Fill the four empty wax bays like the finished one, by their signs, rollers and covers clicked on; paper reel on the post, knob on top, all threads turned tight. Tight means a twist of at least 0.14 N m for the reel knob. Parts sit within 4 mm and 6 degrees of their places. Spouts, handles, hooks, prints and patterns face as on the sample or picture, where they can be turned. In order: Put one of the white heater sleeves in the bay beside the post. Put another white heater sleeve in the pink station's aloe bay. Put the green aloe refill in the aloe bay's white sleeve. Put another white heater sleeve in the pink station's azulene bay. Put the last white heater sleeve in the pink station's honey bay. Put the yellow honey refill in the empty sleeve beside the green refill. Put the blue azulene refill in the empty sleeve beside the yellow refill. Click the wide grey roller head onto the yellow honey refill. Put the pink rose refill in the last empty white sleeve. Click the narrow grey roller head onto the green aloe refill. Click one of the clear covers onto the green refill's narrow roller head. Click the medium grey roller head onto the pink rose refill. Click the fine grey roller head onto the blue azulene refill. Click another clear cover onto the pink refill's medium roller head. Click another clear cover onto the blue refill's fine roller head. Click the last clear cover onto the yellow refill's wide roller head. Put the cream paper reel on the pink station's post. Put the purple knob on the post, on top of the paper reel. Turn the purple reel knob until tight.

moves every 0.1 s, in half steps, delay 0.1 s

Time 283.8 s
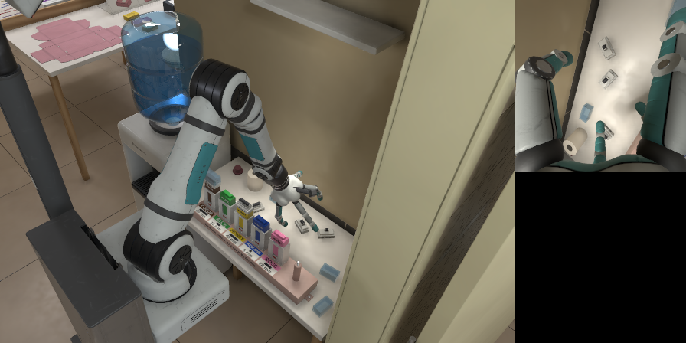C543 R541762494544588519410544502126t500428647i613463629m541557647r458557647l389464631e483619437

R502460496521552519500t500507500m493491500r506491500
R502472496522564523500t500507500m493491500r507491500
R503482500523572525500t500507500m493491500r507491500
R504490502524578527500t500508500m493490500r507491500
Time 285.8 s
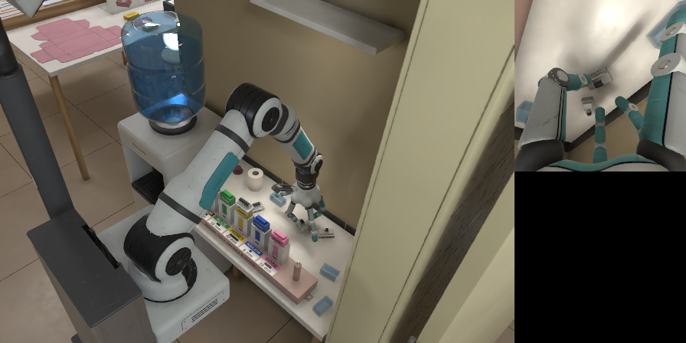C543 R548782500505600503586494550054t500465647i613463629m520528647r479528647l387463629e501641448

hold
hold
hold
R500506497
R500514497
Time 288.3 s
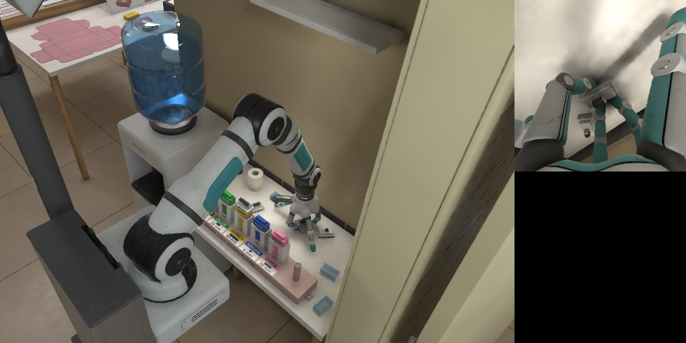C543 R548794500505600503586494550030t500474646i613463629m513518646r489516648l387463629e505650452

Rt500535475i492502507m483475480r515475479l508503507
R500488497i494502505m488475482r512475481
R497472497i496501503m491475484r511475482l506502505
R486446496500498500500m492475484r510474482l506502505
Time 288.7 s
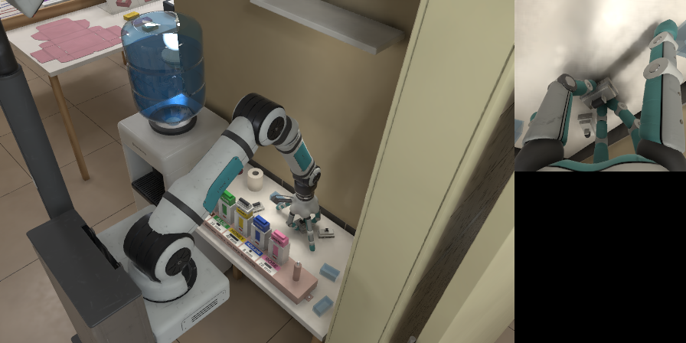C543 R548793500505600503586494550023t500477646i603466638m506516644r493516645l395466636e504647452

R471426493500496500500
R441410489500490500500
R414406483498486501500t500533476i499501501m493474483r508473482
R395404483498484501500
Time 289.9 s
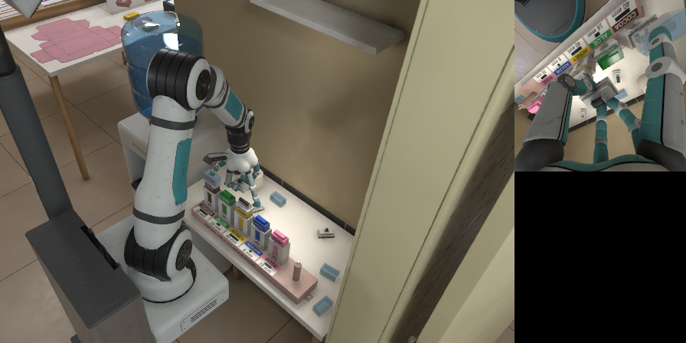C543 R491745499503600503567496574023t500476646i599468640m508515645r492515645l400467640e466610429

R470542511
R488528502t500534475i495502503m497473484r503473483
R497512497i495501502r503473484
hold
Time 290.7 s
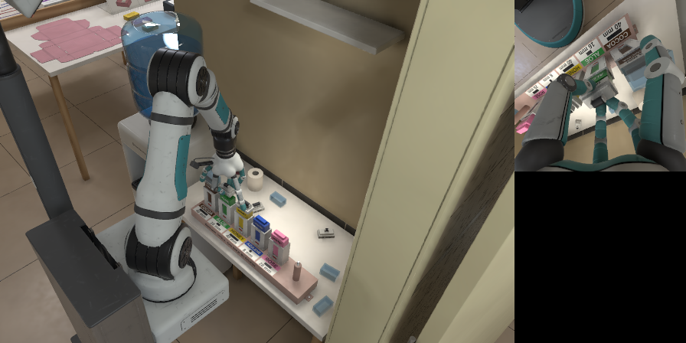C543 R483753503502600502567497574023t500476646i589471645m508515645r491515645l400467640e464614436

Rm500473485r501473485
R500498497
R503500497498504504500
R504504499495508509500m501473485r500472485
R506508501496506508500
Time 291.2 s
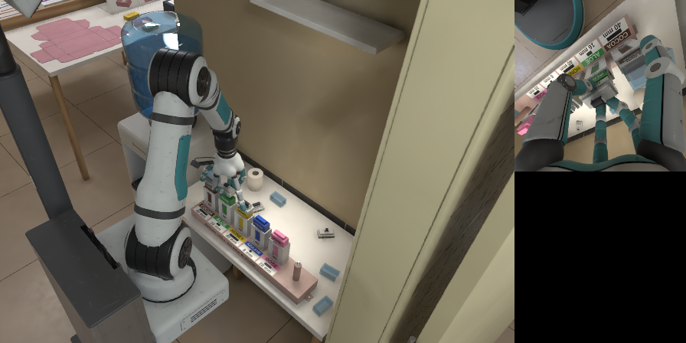C543 R483754502500600501569499573023t500476646i589471645m509515645r491515645l400467640e465614437

R503510500498504504500
R500512497
R500514497t500535474m502473486r499472485
R500514497
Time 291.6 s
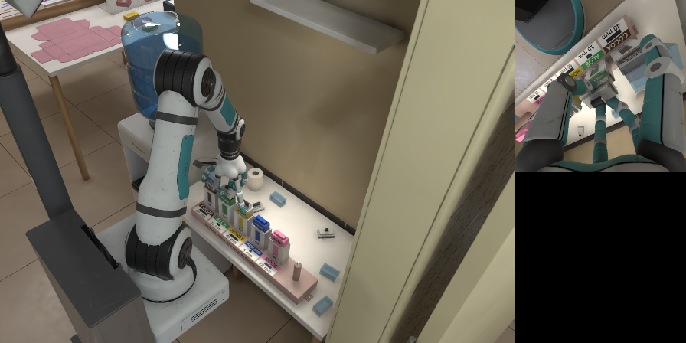C543 R484756503497600499571503571023t500476646i589470645m509515645r490514645l400467640e467616439

R500516497
R500522497m503473486r498472485
R500526497t500534476m485477481r516477480
R500526497
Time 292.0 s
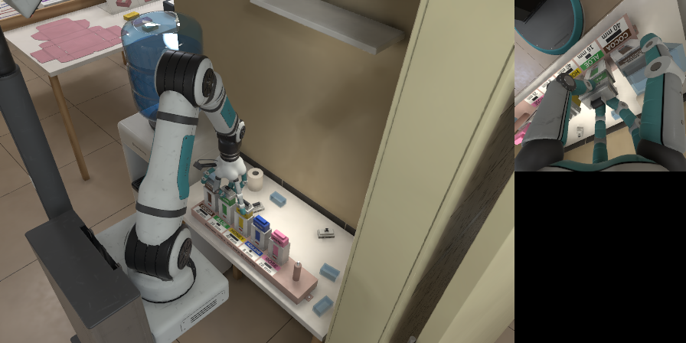C543 R484758503497600500570502571023t500475645i590469644m508514644r491514644l400467640e467617441

hold
hold
R500516497
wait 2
R500506497t500518491i500501501m494487493r507487493
R502496496t500499500i500499500m500499500r500499500
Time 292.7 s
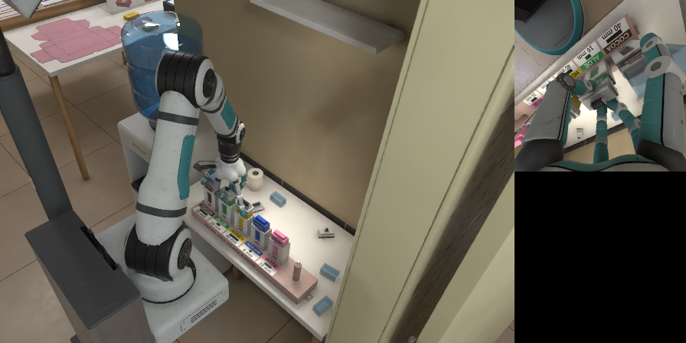C543 R483759503497600500570503571022t500476645i590469644m506515644r493515644l400467640e467617441

R500496497i499500500m500500499r500500499
R500498497i500500499m500500499r500500499
Rt500501499i500501500m500500499r500500499
Rt500500499m500501500r500501500
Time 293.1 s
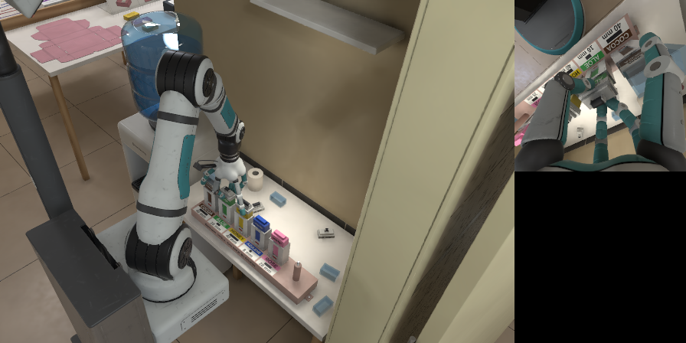C543 R484759503497600499571503571027t500473646i589468644m507517644r492517644l400467640e467617441

Rt500496499i502501500m503504500r497504500l499500499
Rt500493500i510499496m509509501r492509501l493498495
Rt500493501i519497489m510508502r491508502l490497492
R500496497t500497501i515498491m508505502
R500484497t500500501i514498490l493498494
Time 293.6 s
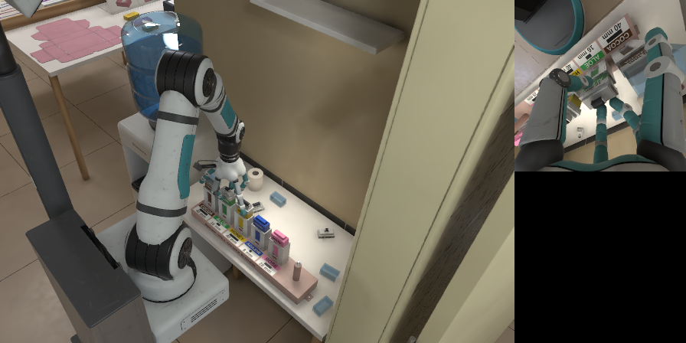C543 R484759503497600499571503571042t500467645i599466640m514523645r486523645l395466636e467617441

R502470499t500498501i508498493m504503501r496503501l495498496
R507452502t500499501m503503501
R519444508l498499498
R544460526r499502500
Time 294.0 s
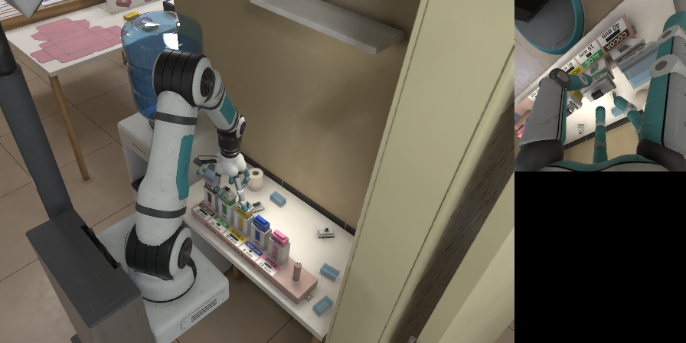C543 R484752503497600500571502571051t500465647i611464631m519527646r481527647l388464630e466615437

R572490544i502499498m501501500
R594530558504496499500
R604562564509492498500
R607588565510490497500
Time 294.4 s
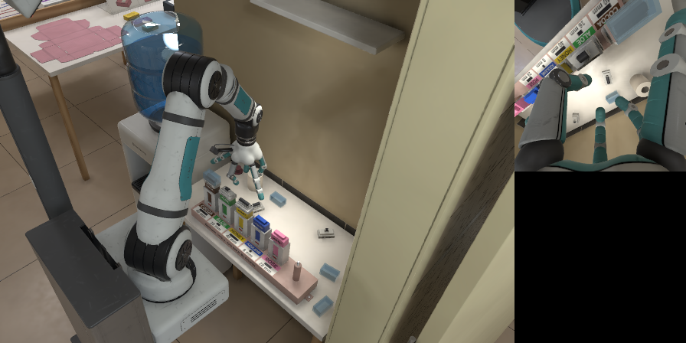C543 R499750513497600501570502572053t500465647i612464630m520528647r480528647l388463630e473619442

R605602562513490494500
R589600551513490494500
R569586539512492495500
R540568524
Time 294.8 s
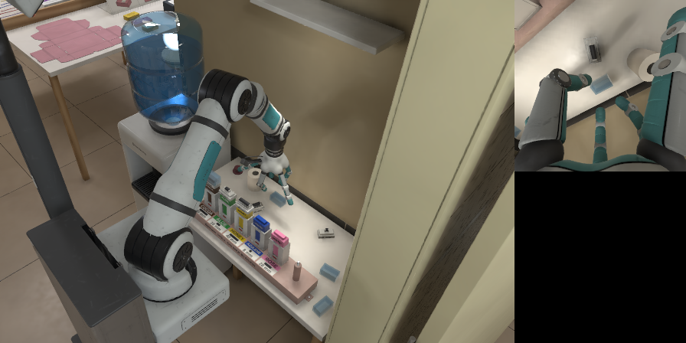C543 R521771526499600508564495577054t500465647i613463629m521528647r480529647l388463630e487638456

R518552509
R504530502
R499512498
R497502497502498499500
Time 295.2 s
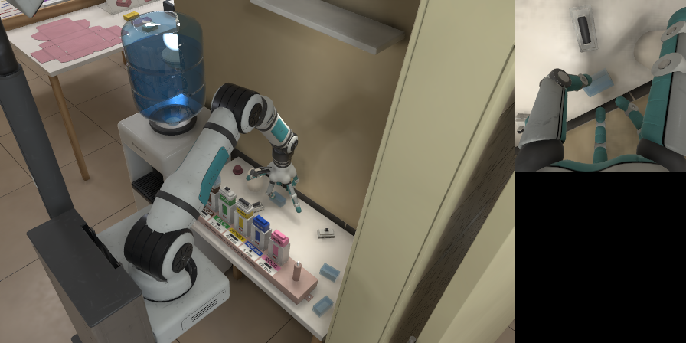C543 R527783530500599511563492577054t500465647i613463629m521528647r480529647l388463630e492648461

hold
hold
R500506497
R500514497
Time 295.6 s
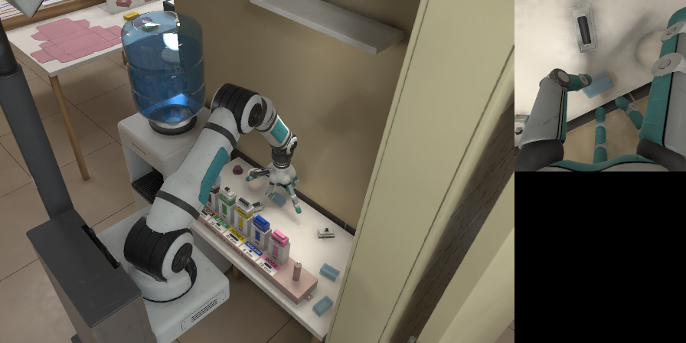C543 R527784530500599511562491578054t500465647i613463629m521528647r480529647l388463630e492648461

R500524500
R500528500
R499528496
R499522496t500502500m499499500r501498500
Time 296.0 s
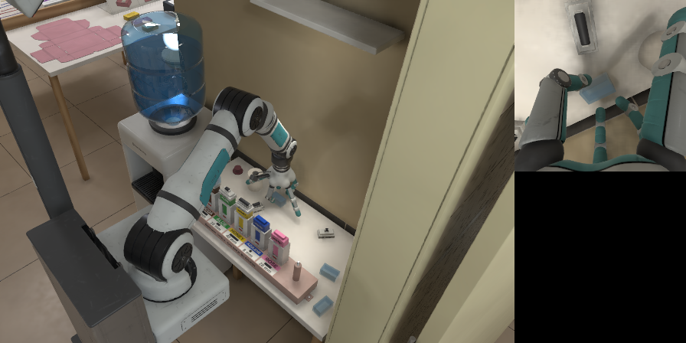C543 R527789530500599511562491578054t500465647i613463629m521528647r480529647l388463630e493652463

R500516497t500506500m497496500r503496500
R499508498
Rt500506500m497496500r503496500
Rt500506500m497496500r503496500
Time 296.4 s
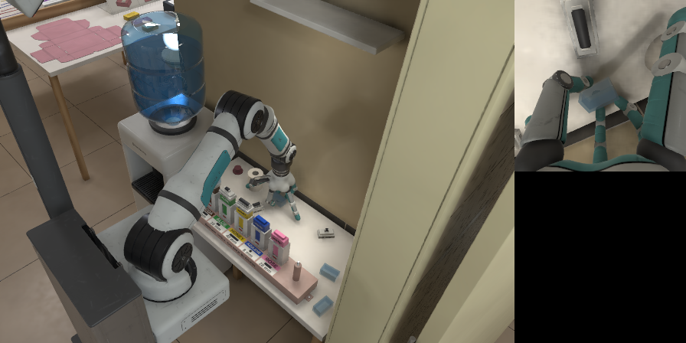C543 R527793530500599511562491578045t500471647i613463629m518525647r482525647l388463630e493655464

R500498497t500506500m497496500r503496500
Rt500506500m497496500r503496500
Rt500506500m497496500r503496500
Rt500500499m500499500r503496500
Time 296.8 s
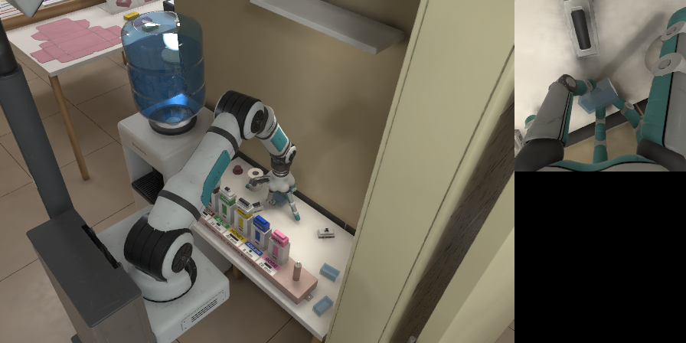C543 R527793530500599511562491578035t500477647i613463629m516522647r485521647l388463630e493655464

Rr503495500
Rt500508496i499500501m496494497r503496497
Rt500520491i497501503m490487493r507490493l502501502
Rt500528484i494502505m486481488r511484488l505502505
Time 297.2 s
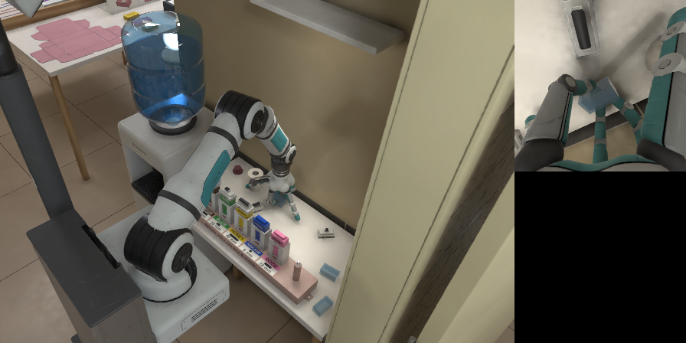C543 R527793530500599511562491578032t500476647i613463629m516521647r487518647l388463630e493655464

Rt500527483i492502507m486479487r512481487l508503507
Rt500526484m488479487l508502506
R500496497i494502505r510480488l506502505
R500484497i494502504l506502505
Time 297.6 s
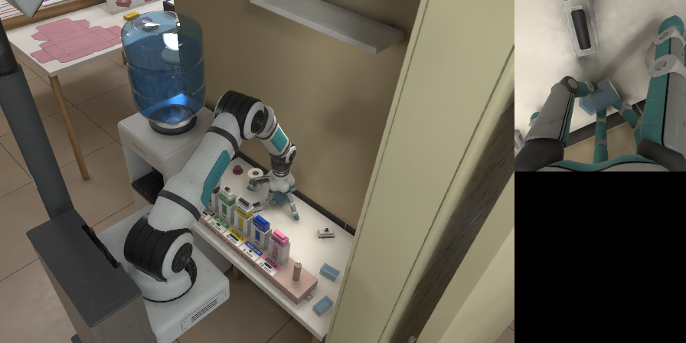C543 R527793530500599511562491578029t500480646i606465635m513520646r489519646l395466636e493655464

R500468497m489479487l506502504
R499440498i497501502l503501502
R492418494i495502503l502501501
R474404480i494502504m489478487r509480488l503501502
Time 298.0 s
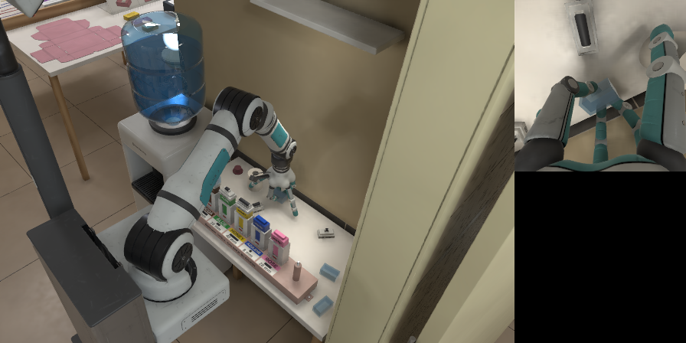C543 R527786530500599511562491578028t500480646i600467639m513520646r489519646l401468641e492650462

R451398465500502503500
R424396448498504504500
R404398434497506503500
R395402428497506503500
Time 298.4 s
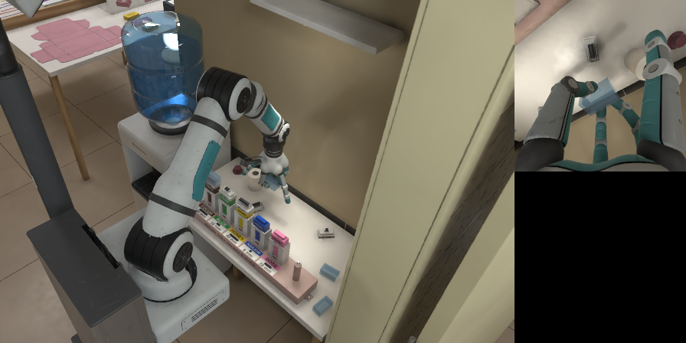C543 R516765524499599511563492577028t500480646i595469643m513520646r488519646l404469642e483631451

R393410430497506503500
R397432432497506503500m490478487r508479488
R407456437497504503500
R434484454497502503500
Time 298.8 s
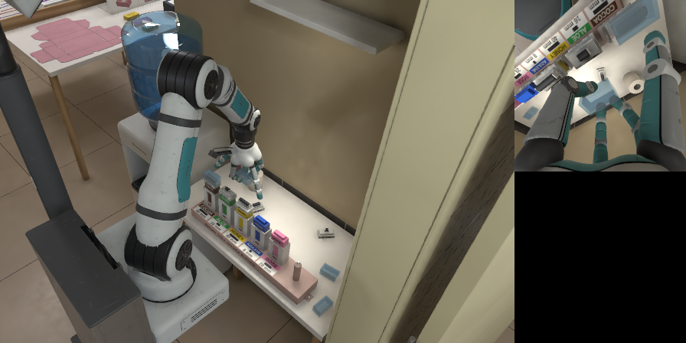C543 R490745507499600510567493574028t500480646i594469643m513520646r488519646l404469643e465611430

R460506470497502503500
R481514487
R493510495m491477487r508479488
hold
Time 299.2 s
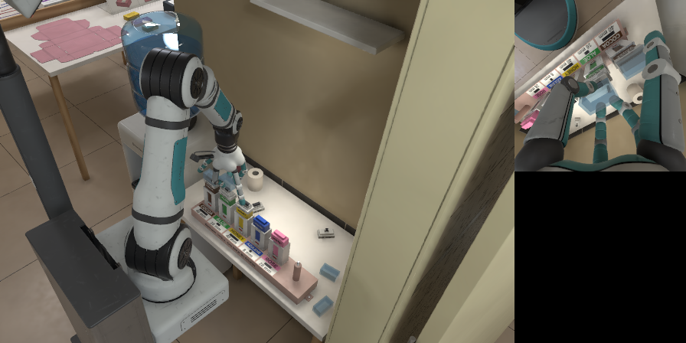C543 R483746502498600508568495573028t500479646i594469643m513520646r488519646l404469643e464610429

R500500497
hold
hold
hold
R500500497501500502500m492478487r506479488
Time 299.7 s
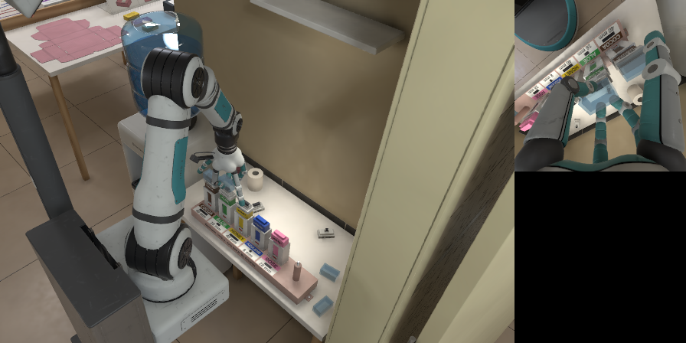C543 R482746502498600508568495573028t500479647i594469643m514519646r488518646l404469643e464610429

R502504499
R502508499501500502500
R500510500
R499512498
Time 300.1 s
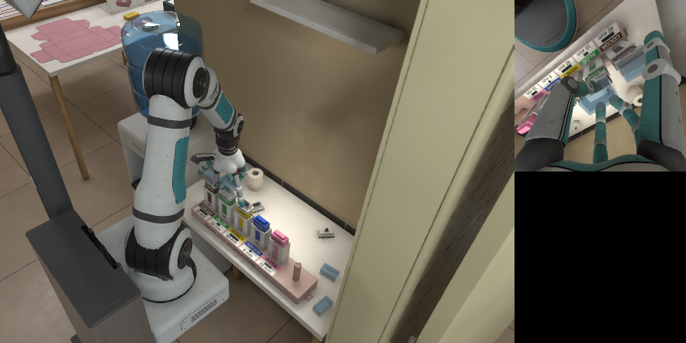C543 R483748502497600509568496573028t500479647i594469643m514519646r488518645l404469643e464610430

R500512497
R499516496
R499522496
R500520497t500527483m493478488r505479489
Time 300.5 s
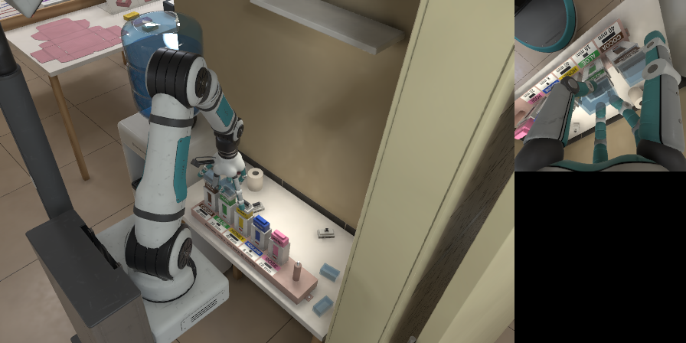C543 R483752502497600509568496573028t500479647i594469643m514519646r488518645l404469643e465612432

R500516497
R500514497
R500518497
R500520497
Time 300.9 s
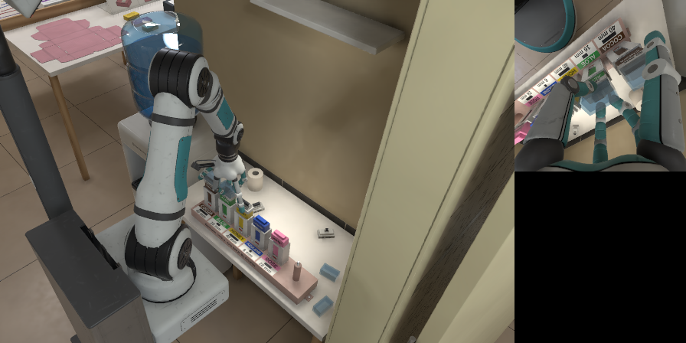C543 R483754502497600509568495573028t500479647i594469643m514519646r488518645l404469643e466613435

Rt500527483m487482488r512483489
hold
hold
hold
R500506497t500514493m494490495r505490495
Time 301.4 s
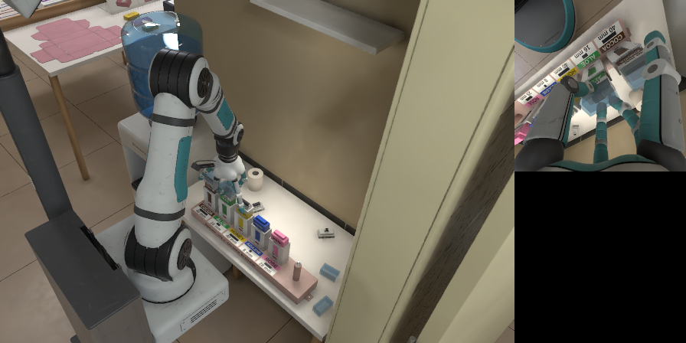C543 R483754502497600509568495573027t500480646i594469643m512520646r490519645l404469643e466613435

R500496497t500499500m500499500r500499500
R500496497m501500500r499500500
Rt500499500
Rm501500499r500500499
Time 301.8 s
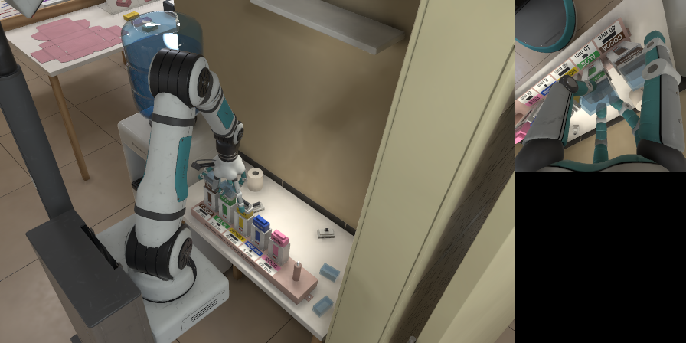C543 R483754502497600509568496573032t500477647i594469643m513521646r488520645l404469643e466613434

Rt500500499m501500499r499500499
Rt500496500i501500499m503504500r497504500l499500499
Rt500491499i510497494m506506500r493506500l491497494
Rt500491500i511496492m506505501r493506501l490497493
Rt500495500i510497492m503502501r496503501l490497492
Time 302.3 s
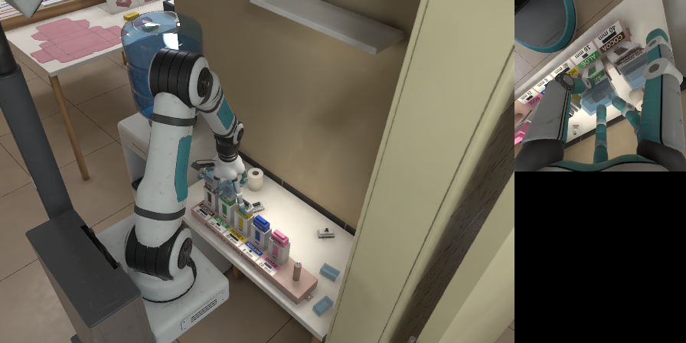C543 R483754502497600509568496573043t500471646i600468640m517525646r484524645l400468640e466613434

R500496497t500497500m502501500r498502501
R500484497t500496500i506498495m503503500r497503501l495498496
R500472497500502500500t500493500m504505500r496505500
R504460499500510503500i512496490r496505500
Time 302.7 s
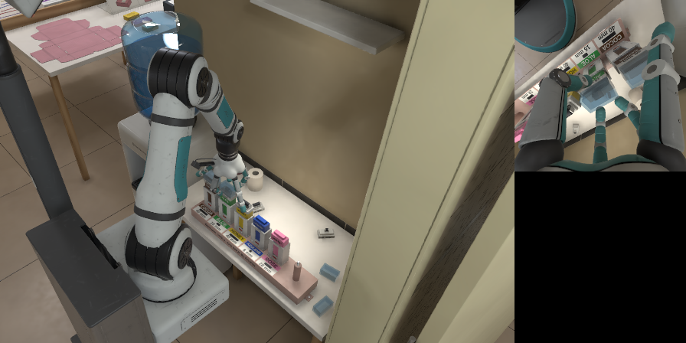C543 R483752502497600509568495573053t500466646i603467638m520528646r480527646l395466636e465612433

R508452504500524503500l496499497
R518466509498546504500l496499496
R525484515497566505500i504499496
R531496521497578505500l496499496
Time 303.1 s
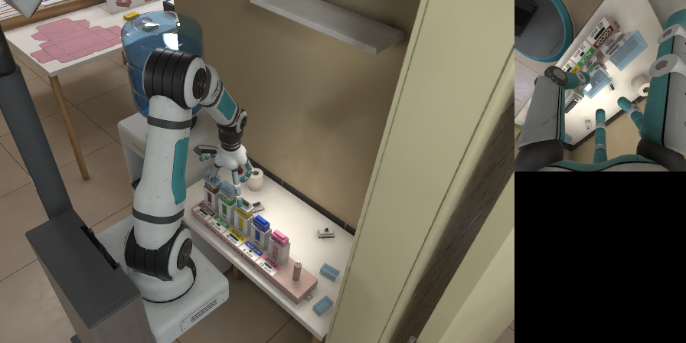C543 R486744505497600509589499546062t500461646i612464630m523532647r477532646l392465633e465611430

R532498520497584505500l498499498
R532498520497586505500i503499497l495498496
R532498520497588505500l498499498
R532498520497588505500l496499496
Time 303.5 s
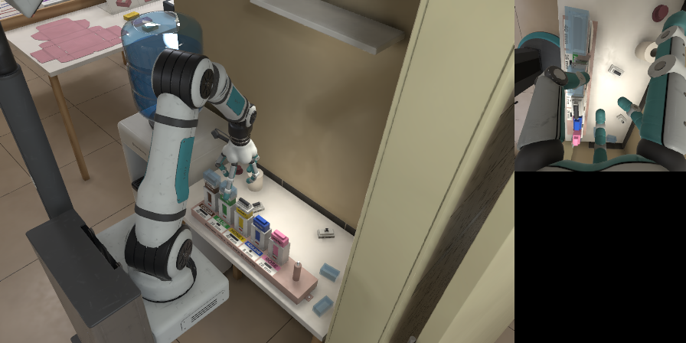C543 R493744509498600508600503491062t500461646i611464631m523532647r477532646l390464632e468613433

R532498520497586505500
R532498520498586504500i502499498
R534500519498586504500
R531510519498586504500
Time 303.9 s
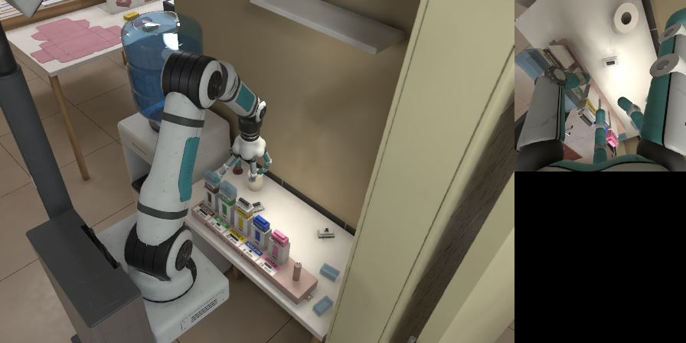C543 R500744514498600506572506431062t500461646i612464630m523532647r477532646l388464629e471616437

R529522520498582504500i500500499
R524550514500564503500
R516578507501544502500
R507594502500524500500i503499497
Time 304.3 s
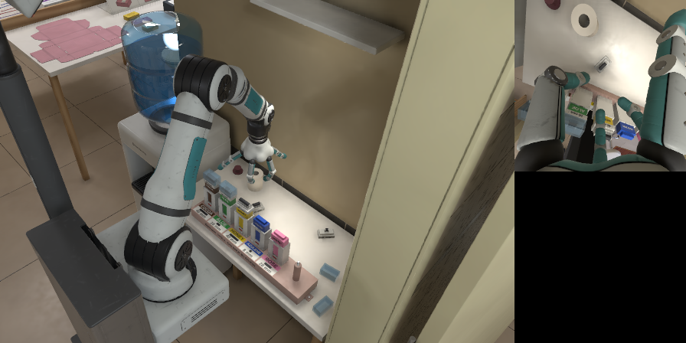C543 R506753518498600506525506403062t500461646i610464632m523532647r477532646l387464629e475621444

R503596500500508500500i504499496
R500588497i504499496
R499576496
R499558496502500499500i504499496
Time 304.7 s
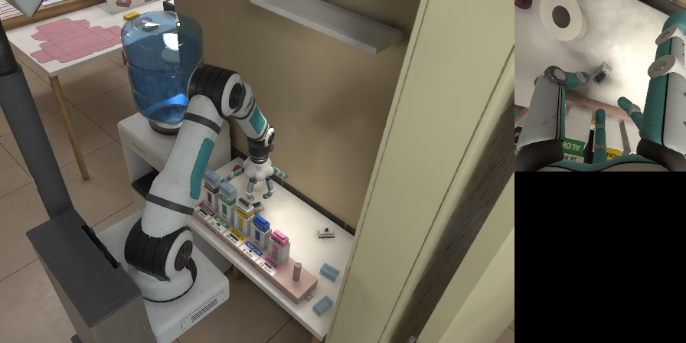C543 R507773519498600505518506402062t500461646i610464632m523532647r477532646l387464629e480632454

R499542496i504499496
R499524498
R499510498
hold
